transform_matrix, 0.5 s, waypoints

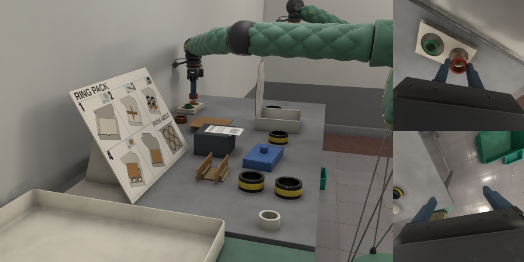R 626 -553 249, 0 0 -100, 0 -100 0, 110. L 970 -107 71, 0 0 -100, 34 -94 0, 39. Base. Camera 200 1559 457, 39 -87 -29, -91 -41 1
right matrix: 1.000 0.000 -0.003 0.626 0.000 -1.000 0.001 -0.553 -0.003 -0.001 -1.000 0.249; gripper: 0.110
left matrix: 0.941 0.339 -0.004 0.970 0.339 -0.941 0.003 -0.107 -0.003 -0.004 -1.000 0.071; gripper: 0.039
base: 0.000 0.000 0.000

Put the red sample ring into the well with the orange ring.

right matrix: 1.000 0.000 -0.002 0.626 0.000 -1.000 0.000 -0.553 -0.002 0.000 -1.000 0.249
left matrix: 0.940 0.340 -0.004 0.970 0.340 -0.940 0.003 -0.106 -0.002 -0.004 -1.000 0.065; gripper: 0.031
